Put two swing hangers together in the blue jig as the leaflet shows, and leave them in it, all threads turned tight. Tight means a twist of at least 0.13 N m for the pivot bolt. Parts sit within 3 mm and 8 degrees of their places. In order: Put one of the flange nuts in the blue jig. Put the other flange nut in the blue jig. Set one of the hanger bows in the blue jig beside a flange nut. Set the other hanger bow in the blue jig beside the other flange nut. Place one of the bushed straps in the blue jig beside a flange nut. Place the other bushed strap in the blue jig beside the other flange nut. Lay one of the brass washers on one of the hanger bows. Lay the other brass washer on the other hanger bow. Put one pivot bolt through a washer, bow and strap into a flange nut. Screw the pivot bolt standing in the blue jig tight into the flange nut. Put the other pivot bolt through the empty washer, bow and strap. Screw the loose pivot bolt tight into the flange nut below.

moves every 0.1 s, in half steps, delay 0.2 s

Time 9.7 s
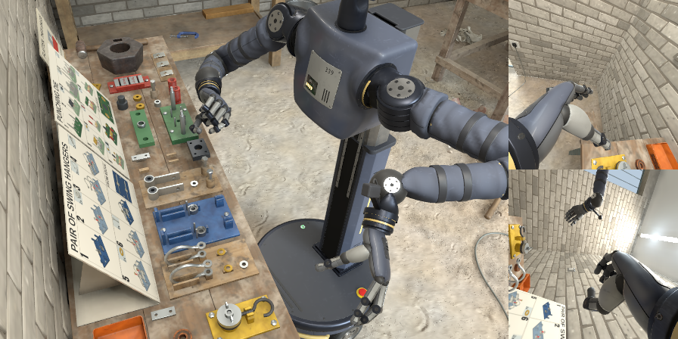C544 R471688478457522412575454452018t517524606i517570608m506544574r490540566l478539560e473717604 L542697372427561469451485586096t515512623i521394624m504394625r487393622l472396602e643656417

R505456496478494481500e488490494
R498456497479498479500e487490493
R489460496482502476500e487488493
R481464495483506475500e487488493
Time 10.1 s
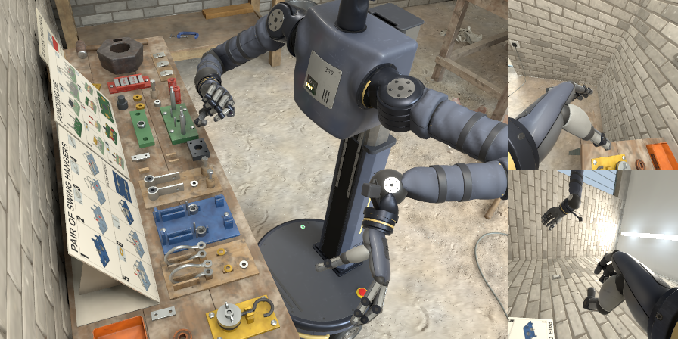C544 R474679477465512407571439466018t517524606i517570608m506544574r490540566l478539560e470715603 L542697373427561469451485586096t515512623i521394624m504394625r487393622l472396602e643656417

R471472495486510473500e487488493
R464484495492514470500e488488494
R457496493498516468500e486488495
R453508491504518469500e485486494
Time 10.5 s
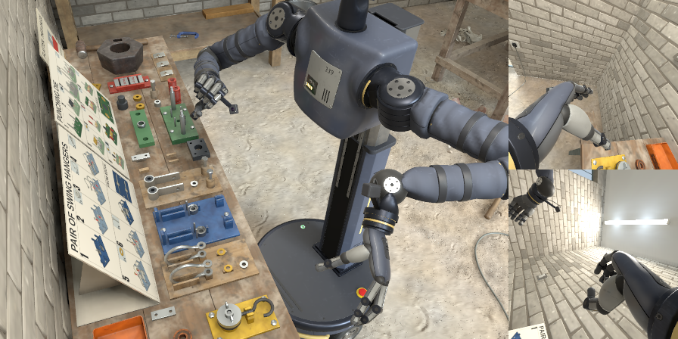C544 R470671476463507407557423472018t517524606i517570608m506544574r490540566l478539560e467712602 L542697372427561469451485586096t515512623i521394624m504394625r487393622l472396602e643656417

R450522491510520470500e485484494
R453538491517522469500e486484495
R457550493525520470500e486484495
R461562495531518471500e486482495
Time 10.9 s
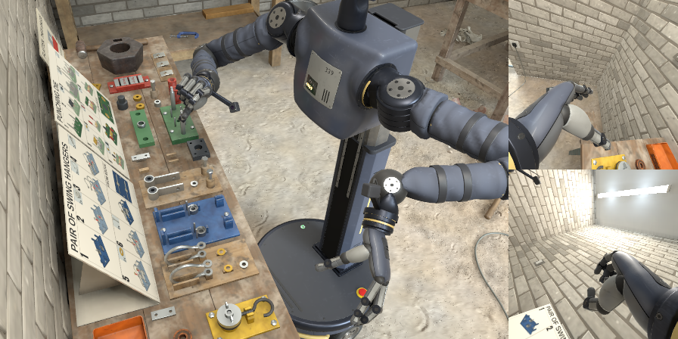C544 R460673474454519413534413464018t517524606i517570608m506544574r490540566l478539560e464709601 L542697372427561469451484586096t515512623i521394624m504394625r487393622l472396602e643656417

R469572499535516473500e486482495
R480578503539514475500e486482495
R489582509543510477500e488482494
R499584516547506479500e489482496
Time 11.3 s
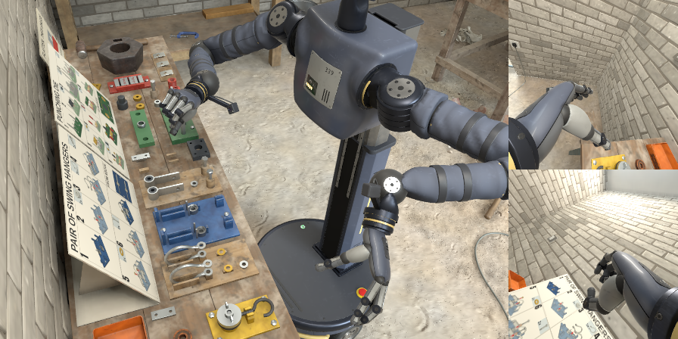C544 R451687474450546427509418443018t517524606i517570608m506544574r490540566l478539560e462706600 L542697372427561469451485586096t515512623i521394624m504394625r487393622l472396602e643656417

R509584521547500482500e489482496
R515578526547496482500e490484497
R520572530545494483500e489484496
R526566530542492483500e489484496
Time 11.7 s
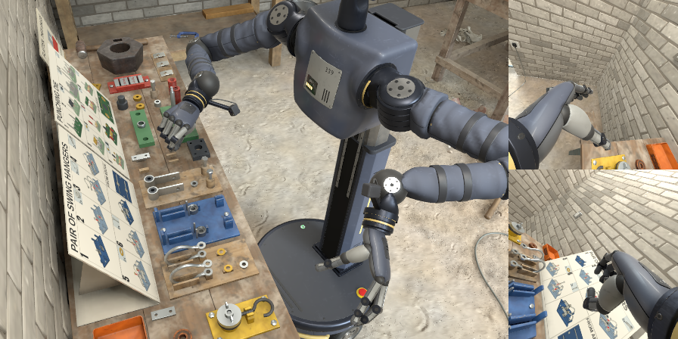C544 R451706477456574449495441419018t517524606i517570608m506544574r490540566l478539560e459702599 L542697372427561469451485586096t515512623i521394624m504394625r487393622l472396602e643656417

R528560534539490485500e492486496
R530548535537488486500e493488498
R530540535533488487500
R527534532529488488500
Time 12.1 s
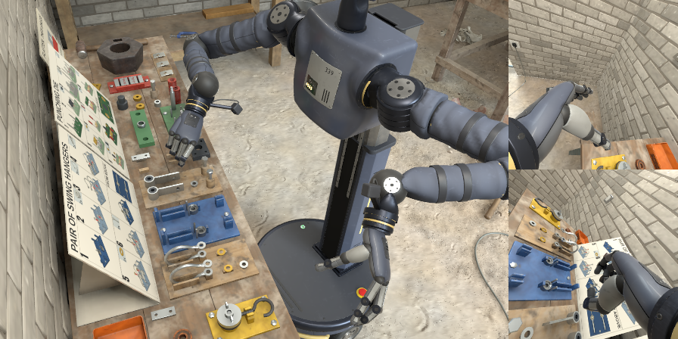C544 R456721485469591473494469405018t517524606i517570608m506544574r490540566l478539560e457699599 L542697372427561469451485586096t515512623i521394624m504394625r487393622l472396602e643656417

R525528529525488490500
R520522525521490491500
R517516519515492493500
R512510516511494494500
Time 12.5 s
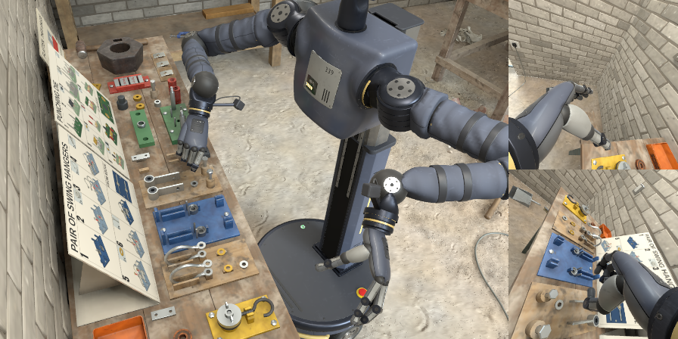C544 R463729493478597491501491400018t517524606i517570608m506544574r490540566l478539560e456697598 L542697372427561469451485586096t515512623i521394624m504394625r487393622l472396602e643656417

R509504511508496497500
R504502505
hold
hold
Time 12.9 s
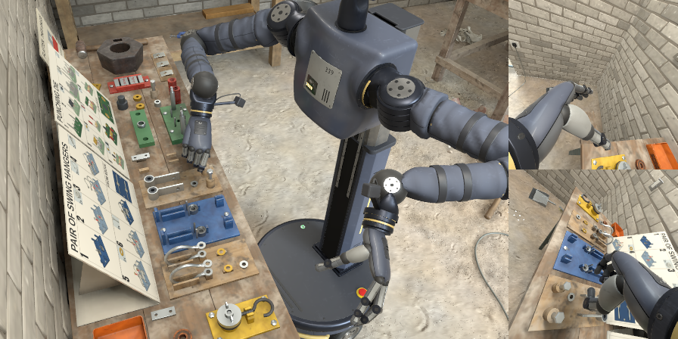C544 R466732496482598499506500400018t517524606i517570608m506544574r490540566l478539560e456696598 L542697372427561469451485586096t515512623i521394624m504394625r487393622l472396602e643656417

R492510503499488498500
R485524509499478498500
R480538513502472499500
R480548513502470499500
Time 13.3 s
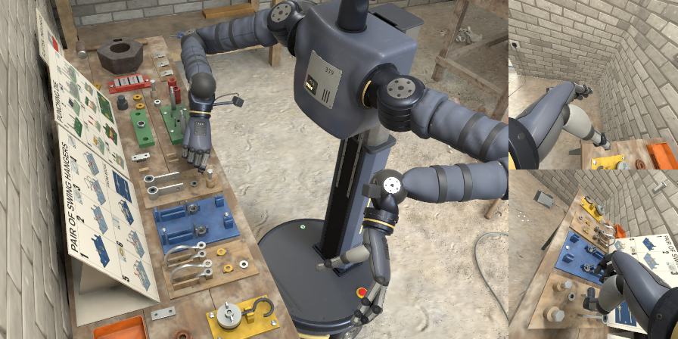C544 R465734497483599498512500401018t517524606i517570608m506544574r490540566l478539560e456696599 L542697372427561469451484586096t515512623i521394624m504394625r487393622l472396602e643656417

R483552511499474498500
R485554509499478498500
R487550510500482500500
R490542507500484500500
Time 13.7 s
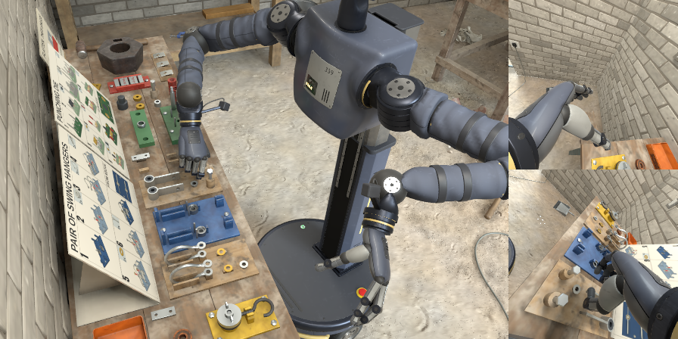C544 R461744499485599495531500405018t517524606i517570608m506544574r490540566l478539560e457695603 L542697372427561469451485586096t515512623i521394624m504394625r487393622l472396602e643656417

R494532505500488500500
R495522504500492500500
R498512501
hold
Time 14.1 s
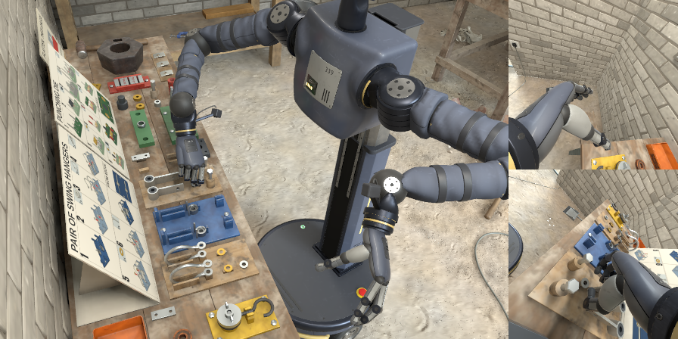C544 R459752501485599493541500409018t517524606i517570608m506544574r490540566l478539560e458697603 L542697373427561469451485586096t515512623i521394624m504394625r487393622l472396602e643656417

R500500500
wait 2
R499512498500498497500
R499524498
R500526500500498500500
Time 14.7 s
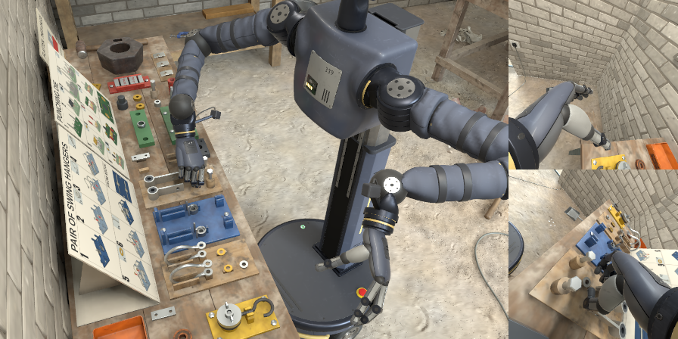C544 R459753501485599493542500409018t517524606i517570608m506544574r490540566l478539560e458698603 L542697372427561469451485586096t515512623i521394624m504394625r487393622l472396602e643656417

R500520500
hold
hold
hold
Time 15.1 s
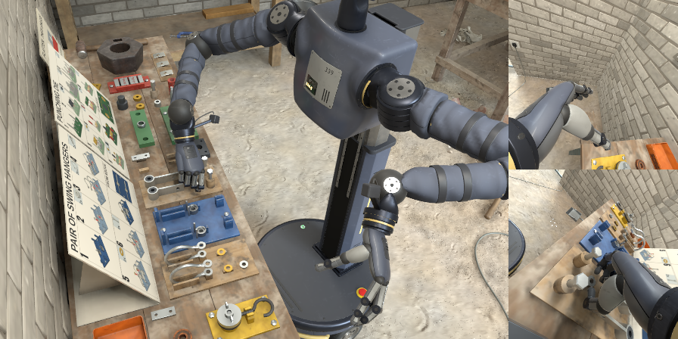C544 R459758500486599493543500410018t517524606i517570608m506544574r490540566l478539560e459700602 L542697372427561469451485586096t515512623i521394624m504394625r487393622l472396602e643656417

Rt501505500i501495500
hold
Ri501495500
Ri500495500
Rt500501500i500495500
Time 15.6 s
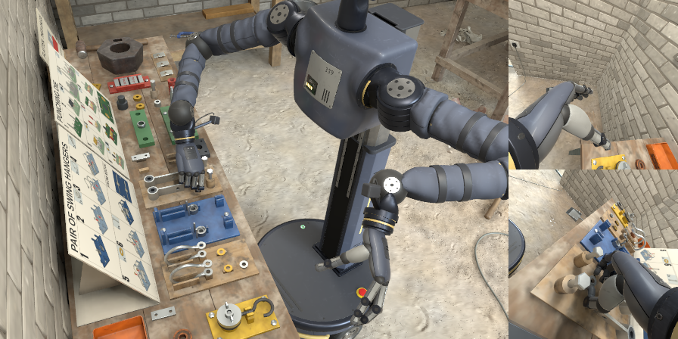C544 R459758500486599493543500410012t517528606i518567608m506543574r490540566l478539560e459700602 L542697372427561469451485586096t515512623i521394624m504394625r487393622l472396602e643656417

Rt500501500i500495500
Rt500499500i500499500
Rt500501499i501498498m500500499r500500498l501500499
Rt500503499i501497498m500500497r500500497l501500497
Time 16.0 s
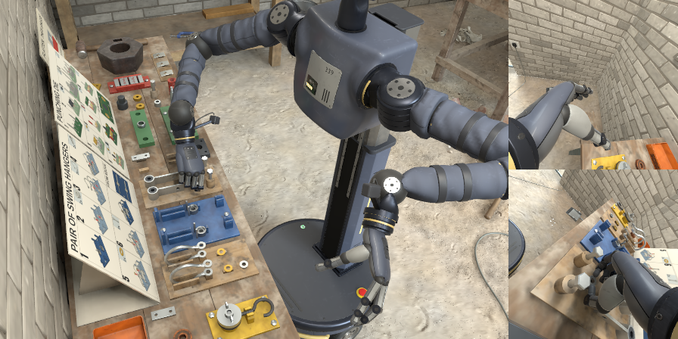C544 R459758500486599493543500410008t518529606i518562608m506543574r490540566l478539560e459700602 L542697372427561469451485586096t515512623i521394624m504394625r487393622l472396602e643656417

Rt500504499i500496499r500500497
R500496500i500496499m500500497r500500497l501500497
R500488500m500500497r500500497
R500476487500502500500m500500497r500500497l500500498
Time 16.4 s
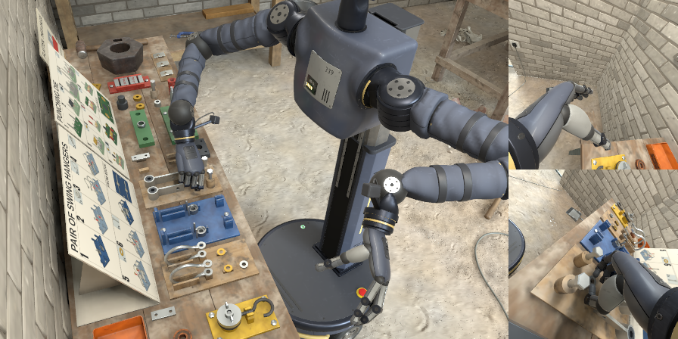C544 R459758500486599493543500410007t518530606i518561608m506543571r490540563l479539557e459700602 L542697373427561469451485586096t515512623i521394624m504394625r487393622l472396602e643656417

R502466463500506500500m500500497r500500497l500500498
R505464441500510500500
R505468428500512500500m500500497r500501498l500501498
R505474431500512500500
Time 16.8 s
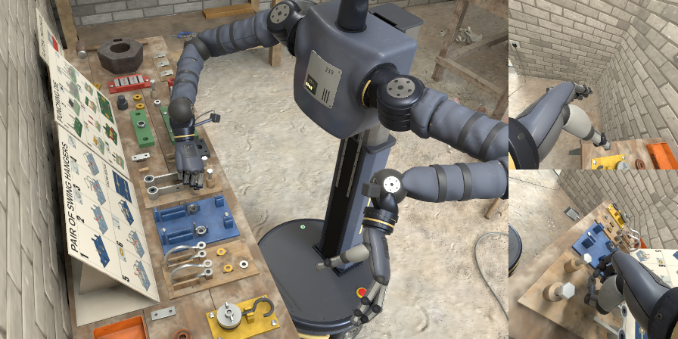C544 R459753496486599493541500409007t518531607i518561608m506544567r490540560l479539554e458699600 L542696373427561469451485586096t515512623i521394624m504394625r487393622l472396602e643656417

R504480439500512500500
R503488448499510498500m500501499r500501499l500501499
R503500458500508500500
R503506468
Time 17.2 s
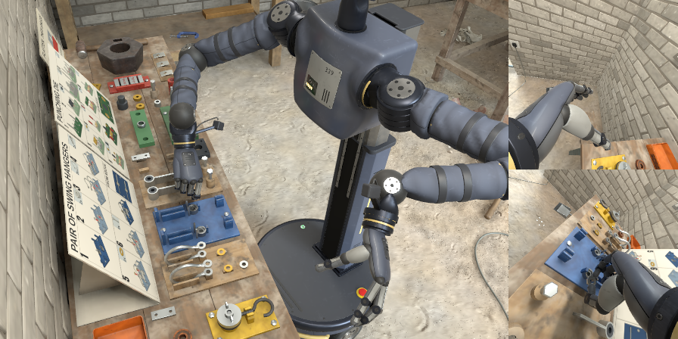C544 R460748481486599495532500405007t518531607i518561608m506544565r490541558l478540553e455701586 L542697372427561469451485586096t515512623i521394624m504394625r487393622l472396602e643656417

R503510478498504501500
R500508487
hold
R500500500
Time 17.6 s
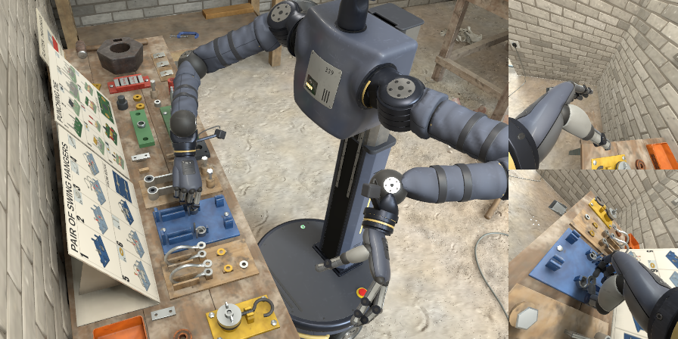C544 R460749475486599495529500404007t518531607i518561608m506544564r490541558l478541552e455703579 L542697372427561469451484586096t515512623i521394624m504394625r487393622l472396602e643656417

hold
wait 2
R500510500504494499500
R501518502509488498500
R502518499509486498500
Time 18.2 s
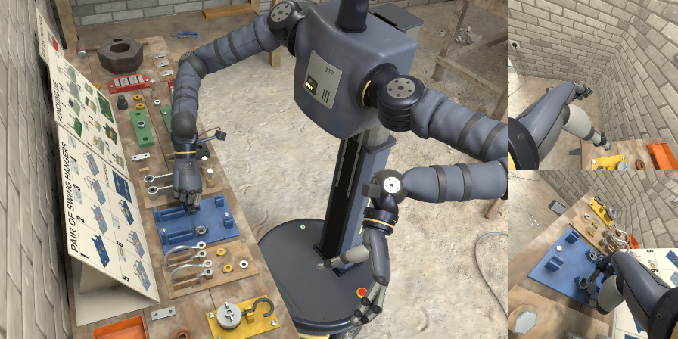C544 R460749475486599495529499404007t518531607i518561608m506544564r490541558l478541552e455704579 L542697372427561469451484586096t515512623i521394624m504394625r487393622l472396602e643656417

R502514499506488498500
hold
R501504502
R500504500
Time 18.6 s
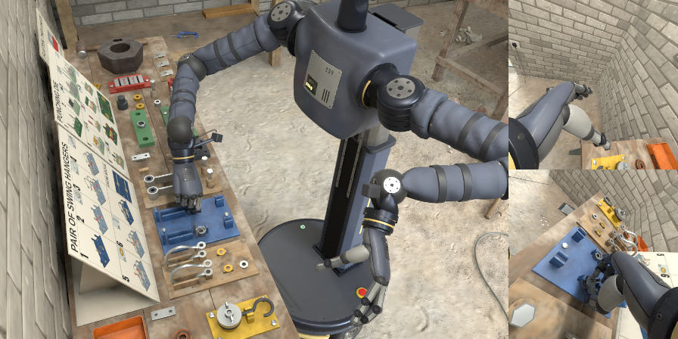C544 R460753475487599499537504407007t518531607i518561608m506544564r490541558l478541552e455704576 L542697372427561469451484586096t515512623i521394624m504394625r487393622l472396602e643656417

R500506500
R500508500
R500508500
hold
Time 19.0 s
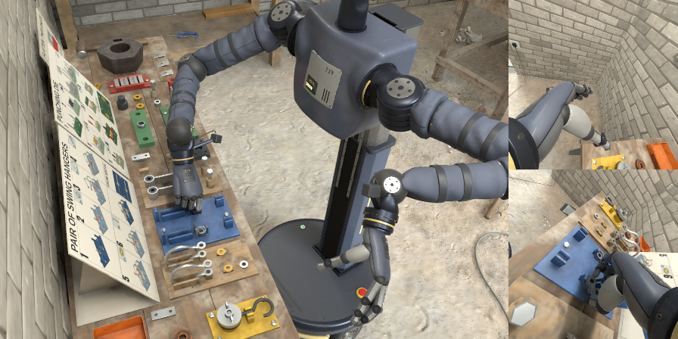C544 R461754475487599499538504407007t518531607i518561608m506544564r490541558l478541552e455704575 L542697373427561469451485586096t515512623i521394624m504394625r487393622l472396602e643656417

hold
hold
Rt500501499i500498499
Rt499500500i500499500
Rt500498500i500502500
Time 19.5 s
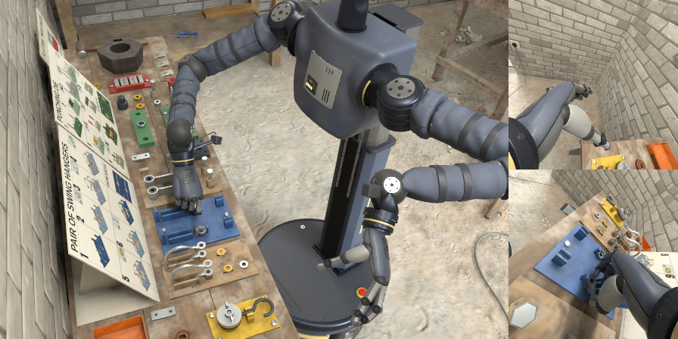C544 R461755475487599499538504407007t518531607i518561608m506544564r490541558l478541552e456704575 L542697372427561469451485586096t515512623i521394624m504394625r487393622l472396602e643656417

Rt500497501i500503500
Rt500495500i499506500
Ri499505500m500499505r500500502l500499502
Rm500500506r500499506l501497503
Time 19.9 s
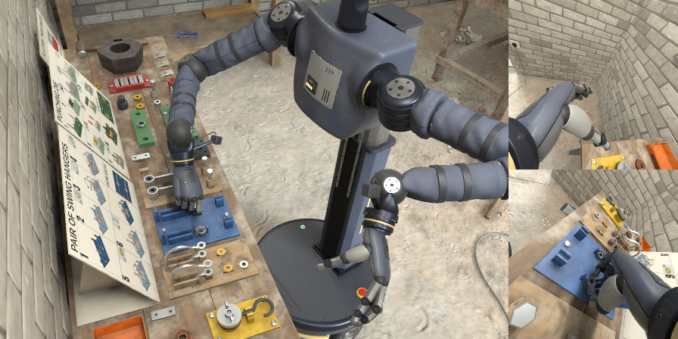C544 R461755475487599499538504407011t518528607i518564608m506544564r490541558l478541552e456704575 L542697372427561469451485586096t515512623i521394624m504394625r487393622l472396602e643656417

Rm500500506l501499505
R500490500m500500505r500499504
R500472500r500500502l500500503
R510466490m500500502r500500502
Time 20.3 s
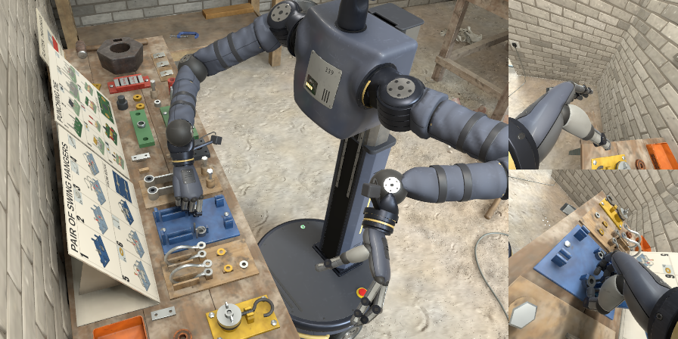C544 R461755475487599500538504407016t518525607i517568608m506544571r490540563l479539556e456704575 L542697372427561469451485586096t515512623i521394624m504394625r487393622l472396602e643656417

R527476469500498500500m500500501l500500502
R544486446498494501500
R556490432498492501500r500500501
R563494424497492500500
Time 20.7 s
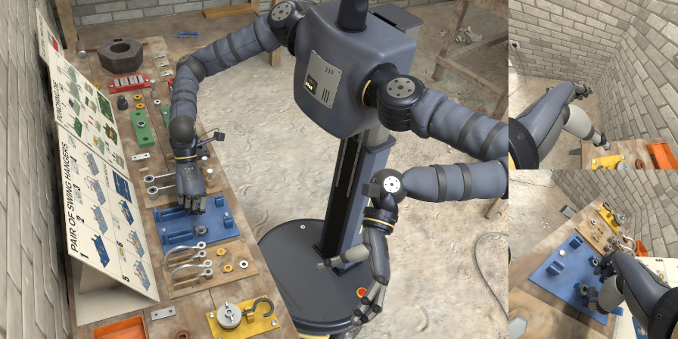C544 R464749470487599499539504408016t518525607i517568608m506544574r490540565l479539559e455703572 L542696373427561469451485586096t515512623i521394624m504394625r487393622l472396602e643656417

R564496423497494500500e517504421
R563500424496494501500e520502421
R560504426496492501500
R557508433497492500500
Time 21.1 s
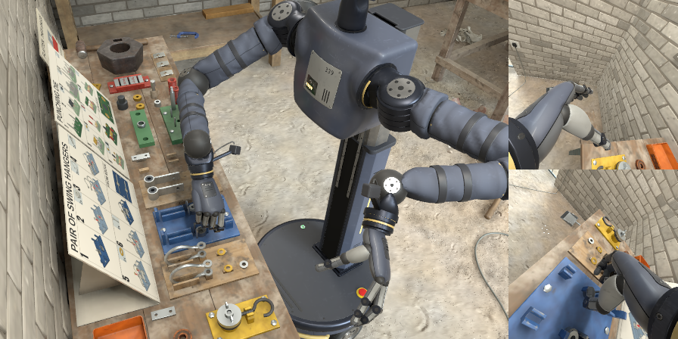C544 R477748454487599497544503410016t518525607i517568608m506544574r490540566l479539559e457704556 L542697372427561469451485586096t515512623i521394624m504394625r487393622l472396602e643656417

R551510438498494501500
R546512445497496502500
R540512454496496501500
R534512462497496500500
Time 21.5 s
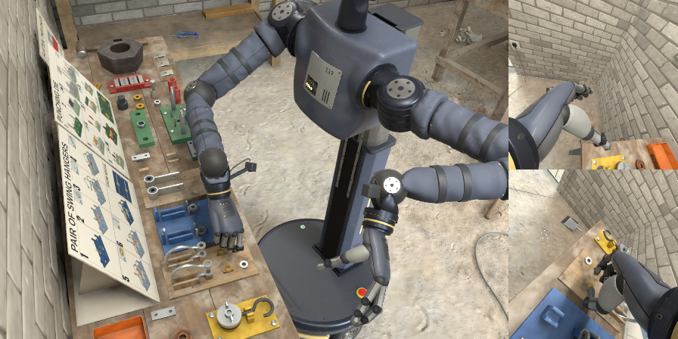C544 R489750439487599495548502412016t518525607i517568608m506544574r490540566l479539559e463705541 L542697372427561469451485586096t515512623i521394624m504394625r487393622l472396602e643656417

R527510469497496500500
R522508476
R515506481
R509504488
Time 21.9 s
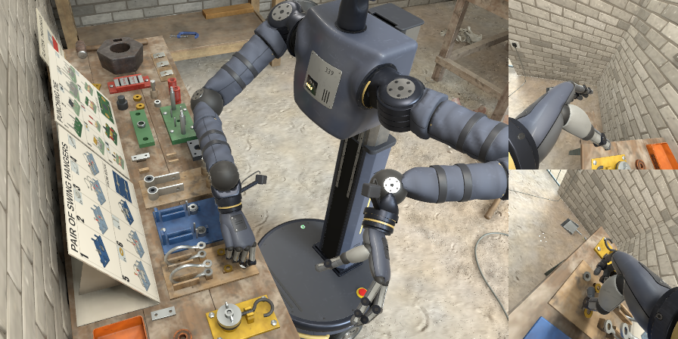C544 R496753431487599493551500414016t518525607i517568608m506544574r490540566l479539559e470706531 L542697372427561469451484586096t515512623i521394624m504394625r487393622l472396602e643656417

hold
R500500500
hold
R500498500500498500500
hold
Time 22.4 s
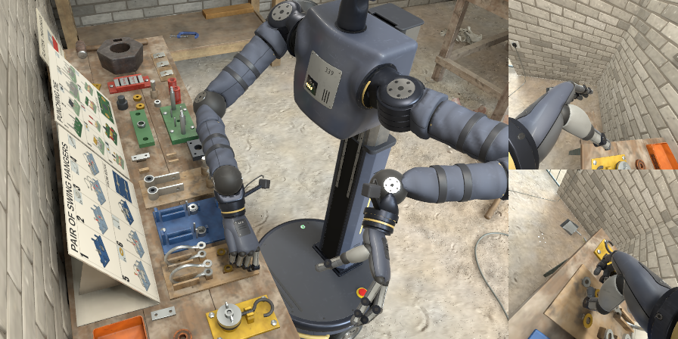C544 R497753429487599492551500414016t518525607i517568608m506544574r490540566l479539559e471706529 L542697372427561469451485586096t515512623i521394624m504394625r487393622l472396602e643656417

hold
hold
R501512502500504500500t499499499i500502499
R500524500
R500526500498502501500i500502500
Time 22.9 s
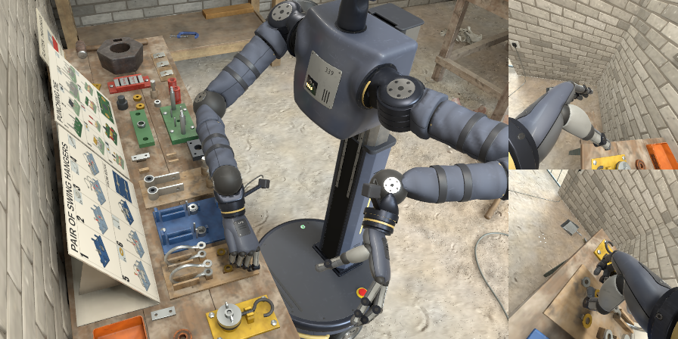C544 R497753429487599492551500414016t518525607i517568608m506544574r490540566l479539559e471706529 L542697372427561469451484586096t515512623i521394624m504394625r487393622l472396602e643656417

R500520500
R501512502
hold
hold
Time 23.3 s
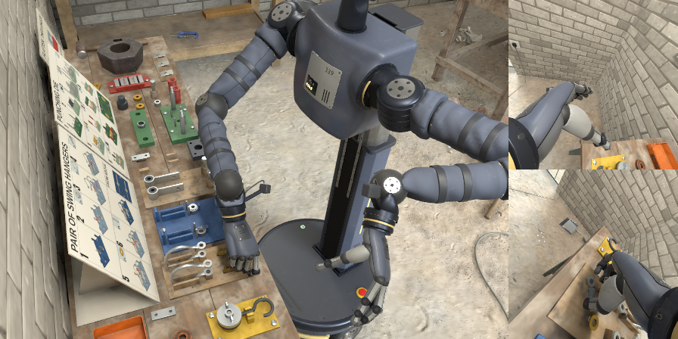C544 R497758429486599492550500413018t517524606i517570608m506544574r490540566l479539559e473709530 L542697372427561469451484586096t515512623i521394624m504394625r487393622l472396602e643656417

hold
Rt501505500i501495500
hold
Ri500495500
Ri500495500
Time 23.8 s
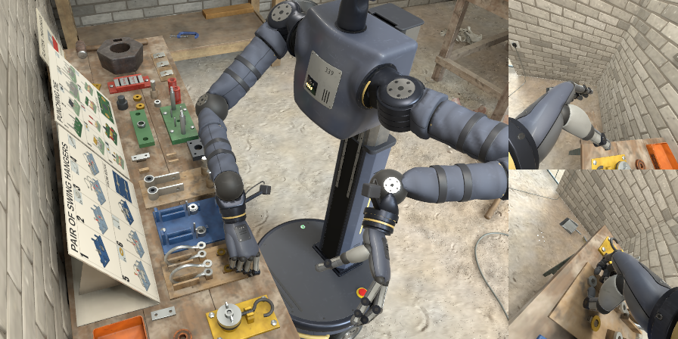C544 R497758429486599492550500413014t517526606i518568608m506544574r490540566l479539559e473709530 L542697372427561469451484586096t515512623i521394624m504394625r487393622l472396602e643656417

Ri500495500
Rt500502500i501495500
Rt500499500i500499499
Rt500502499i501498498m500500498r500500498l500500498
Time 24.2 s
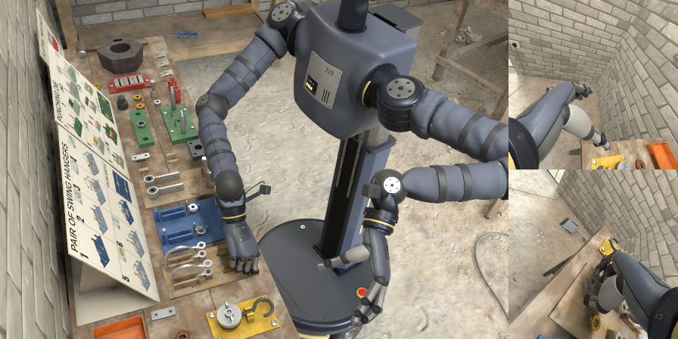C544 R497758429486599492550500413009t518529606i518562608m506544574r490540566l479539559e473709530 L542697372427561469451484586096t515512623i521394624m504394625r487393622l472396602e643656417

R500496500m500500497r500500497
R500486500t500504499i500496499m500500497l501500497
R487478510500502500500i500496499m500500497r500500497
R466472528m500500497r500500497l501501498
